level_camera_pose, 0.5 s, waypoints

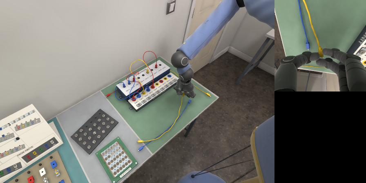R 295 861 645, 20 96 21, -74 1 67, 0, tips 0 -13 160, 15 14 162, -15 -1 156. Base. Camera 921, -3 79 62, 100 4 0
R574715411520596521426501567000t500500500i500500500m500500500 B500500500

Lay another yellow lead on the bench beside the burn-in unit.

R588725422520596522426500567000t500519488i500472481m500492494
